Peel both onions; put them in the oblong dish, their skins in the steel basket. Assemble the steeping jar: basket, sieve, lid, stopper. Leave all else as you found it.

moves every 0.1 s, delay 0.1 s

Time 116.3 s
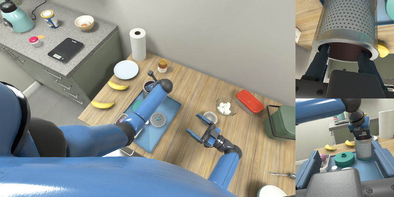C560 R556676315422487562562499578094e550652227 L504697385470579554413500451055e473644290

L502483491498496497500
L504485480496491494497
L506492472495488492500
L507498468494487492500
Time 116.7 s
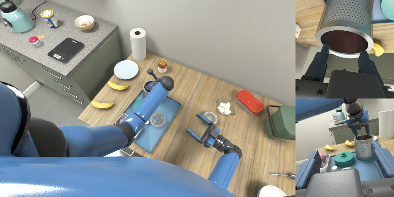C560 R556676315422487562562499578094e550652227 L505691379471583548417504444055e473645288

L507502468493486491500
L507504469493485491496
L507507469493486491500
L507510471493486491500
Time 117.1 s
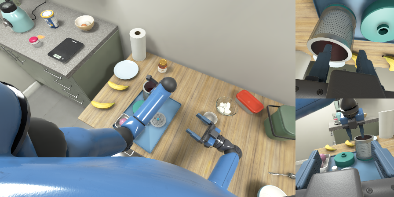C560 R556676315422487562562499578094e550652227 L509692365474590534432508427048e472646285

L507512473493486490500
L507515473493486490496
L506519474493486491500
L507520477493486491500
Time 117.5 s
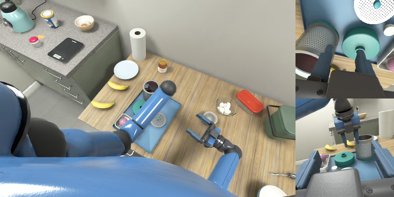C560 R556676315422487562562499578094e550652227 L512698353482596520451508413044e469648281

L507522477493486491500
L506523477493486490496
L506523478493486490500
L506522479494487491500
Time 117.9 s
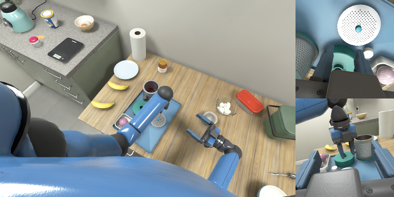C560 R556676315422487562562499578094e550652227 L514708343493600506471504404040e466649278

L505520485496491494500
L502518493498496497500
L501511499499499499500
hold
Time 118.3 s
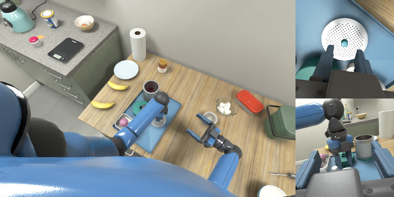C560 R556676315422487562562499578094e550652227 L516716338500600501483501402040e465650277

hold
hold
L500504499
L500510499
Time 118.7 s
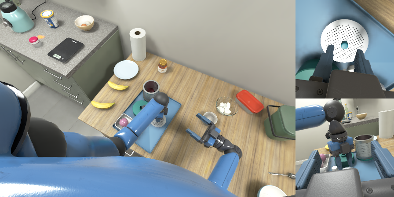C560 R556676315422487562562499578094e550652227 L516717338500600500483500402040e465650277

L500514500
L500516501
L500514500
L500510500
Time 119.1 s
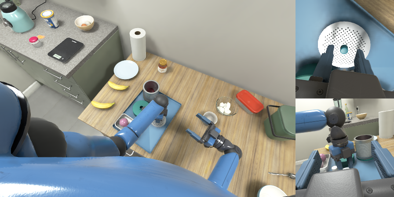C560 R556676315422487562562499578094e550652227 L516723338500600500483500402040e465650278

L500505500
hold
hold
L500500499500500500460
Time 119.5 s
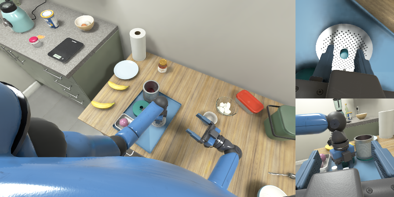C560 R556676315422487562562499578094e550652227 L516725338500600500483500402040e466649278

hold
hold
hold
hold
hold
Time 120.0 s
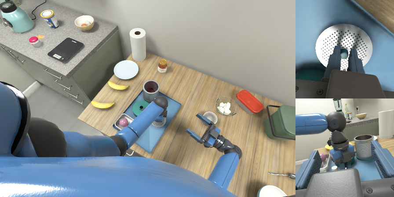C560 R556676315422487562562499578094e550652227 L516725338500600500482500402015e466649278

L499498500
L499492500500499500500
L500484501500498500500
L500476502500493500500
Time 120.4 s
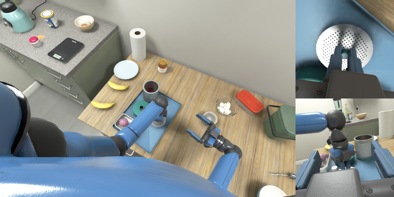C560 R556676315422487562562499578094e550652227 L516722338500600500484500401014e465650277

L499471503500487500500
L499470504500484500500
L499470504500483500500
L499471505500482500500
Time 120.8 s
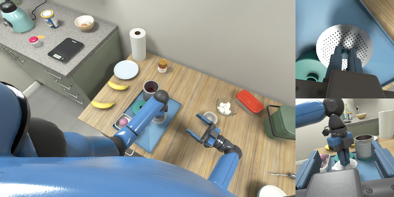C560 R556676315422487562562499578094e550652227 L516709339500600501506501400014e465650277

L499472506500482500500
L498474507500482500500
L497477509500483500500
L497480512500483500500
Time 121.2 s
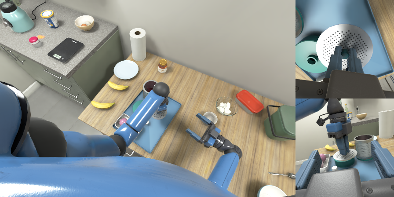C560 R556676315422487562562499578094e550652227 L515698342500600501533501406014e466649280

L497483514499482501500
L496486517500482501500
L495488520500483500500
L494492522500483500500
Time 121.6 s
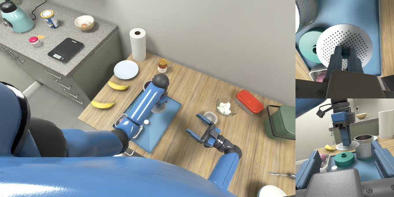C560 R556676315422487562562499578094e550652227 L513691350500600500557500418014e468647285

L494495524500482500500
L494497526501482500500
L493499527501482500500
L493499528500483500500
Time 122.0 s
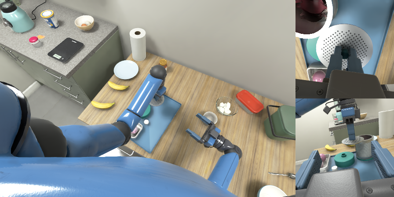C560 R556676315422487562562499578094e550652227 L510690361500600501578501437014e470644293

L493499529500483500500
L493499529500482500500
L493499528501482500500
L493499528501483500500
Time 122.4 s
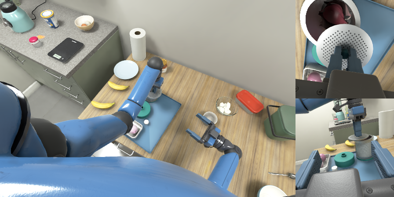C560 R556676315422487562562499578094e550652226 L507690374499600500592501460014e472639303

L493500527500483500500
L494502520500487500500
L496504513501492500500
L498503506501496500500
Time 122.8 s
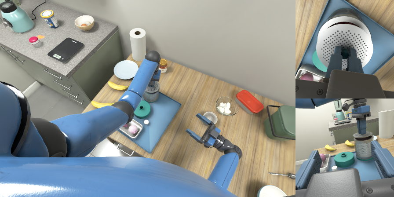C560 R556676315422487562562499578094e550652226 L505691383499600500598501479014e473634310

hold
hold
L501504500
L501508500
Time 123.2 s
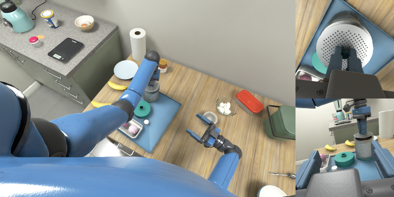C560 R556676315422487562562499578094e550652227 L505692384499600501598501480014e473634310

L501509500
L500509500
L500505500
hold
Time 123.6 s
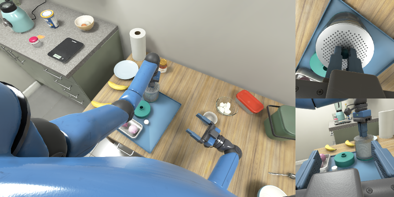C560 R556676315422487562562499578094e550652227 L505695384499600501598501480014e473634311

hold
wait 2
L500502500499500500515
hold
L500502499500500500500
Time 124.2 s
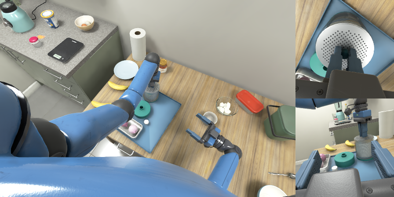C560 R556676315422487562562499578094e550652227 L505695384499600500598501480014e473633311

hold
hold
hold
L499495500
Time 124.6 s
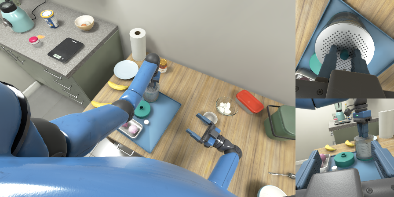C560 R556676315422487562562499578094e550652226 L505696384499600500598501480029e473634310

L499487499500499500500
L497486495500495500503
L494490488500489500500
L491495483500484500505
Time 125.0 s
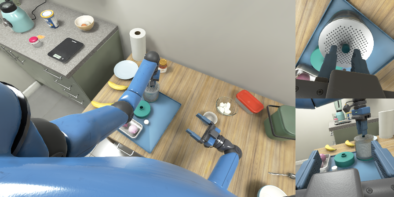C560 R556676315422487562562499578094e550652226 L504691381499600500599501488029e471636308

L489498482500483500500
L489500482500483500507
L490500481500482500500
L490501481499482500500
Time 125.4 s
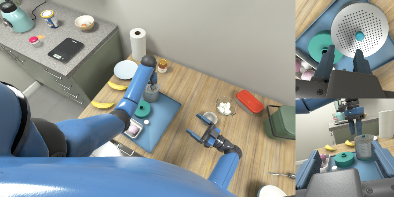C560 R556676315422487562562499578094e550652227 L499690373500600501599500515037e468641300

L490501482499483500500
L490502483500483500505
L491504484500483500500
L491506485500483500500
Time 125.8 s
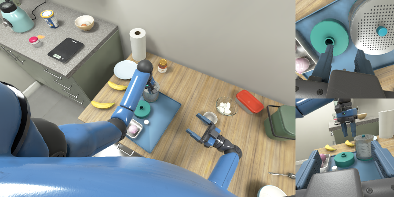C560 R556676315422487562562499578094e550652227 L495692366500600500591500541042e464645293

L492508486500483500500
L493511488500482500505
L494514489500482500500
L494516490500483500500
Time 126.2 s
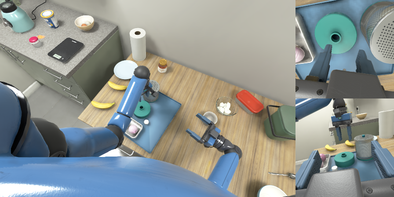C560 R556676315422487562562499578094e550652227 L492696360500600500577500564047e461648287

L495517491500483500500
L495518491500483500505
L496519492500483500500
L497519494500487500500
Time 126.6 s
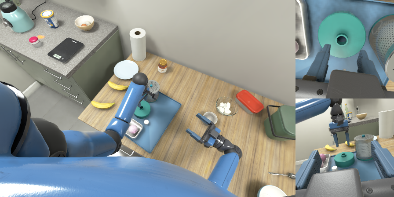C560 R556676315422487562562499578094e550652227 L489704356500600500558500582052e459649282

L498517496500494500500
L499512498500498500500
hold
hold
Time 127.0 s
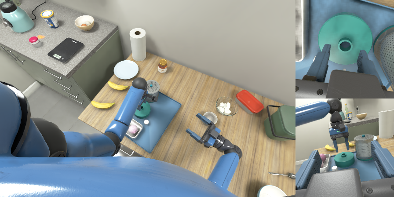C560 R556676315422487562562499578094e550652227 L489710355500600500552500585052e459650281

L500500500
L500500500
L500502500
L500507500
L500512500
